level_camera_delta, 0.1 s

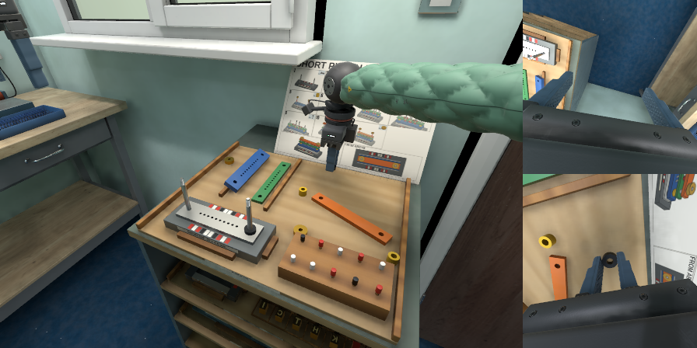R 175 374 589, 0 100 0, 45 0 89, 23. L -430 106 473, 0 100 0, -93 0 37, 110. Base. Camera 431, -2 56 83, 100 3 0

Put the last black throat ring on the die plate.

R454479480500500500490 L500500500500500500500 B500500500
